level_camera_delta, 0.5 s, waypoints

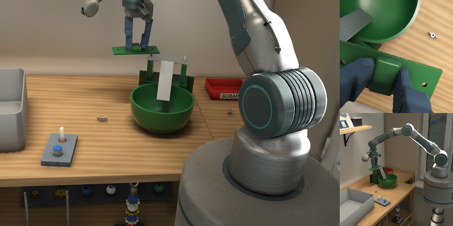R -78 509 1290, 0 100 0, -96 0 -27, 31. Base. Camera 741, 5 50 86, 100 -9 0

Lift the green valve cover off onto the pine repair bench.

R393535448499431501491 B500500500
